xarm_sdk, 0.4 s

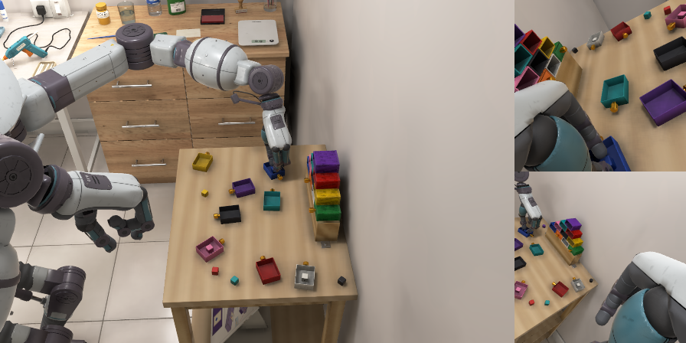R 545 -315 1208, 0 1 -100, 91 42 0, 11, tips 21 35 153, 23 80 154, 9 54 92. L 839 250 833, 0 0 -100, -35 94 0, 0, tips 22 -45 153, 24 -73 154, 9 -55 90. Base. Camera 744 -831 1834, 3 72 -69, 100 -5 -1
right.set_servo_cartesian([545.1, -315.2, 1208.2, 179.8, -0.2, 114.7])
right.set_gripper_position(81)
right.move_thumb(21.4, 35.4, 153.1)
right.move_index(23.3, 80.3, 154.3)
right.move_middle(8.9, 54.0, 92.5)
left.set_servo_cartesian([839.4, 250.2, 832.9, -179.9, 0.0, -159.7])
left.set_gripper_position(0)
left.move_thumb(21.7, -44.8, 153.0)
left.move_index(24.1, -73.0, 154.2)
left.move_middle(9.0, -54.7, 89.7)
base.move(0.0, 0.0, 0.0)

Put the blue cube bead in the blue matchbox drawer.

right.set_servo_cartesian([544.9, -315.1, 1208.2, 179.8, -0.2, 114.7])
right.set_gripper_position(84)
right.move_thumb(21.5, 35.0, 153.1)
right.move_index(23.2, 80.5, 154.3)
right.move_middle(8.9, 54.0, 92.2)
left.set_servo_cartesian([839.7, 249.8, 851.2, -179.9, 0.0, -158.0])
left.move_thumb(21.7, -43.2, 152.9)
left.move_index(23.9, -74.2, 154.1)
left.move_middle(8.9, -54.6, 89.5)
base.move(0.0, 0.1, 0.0)
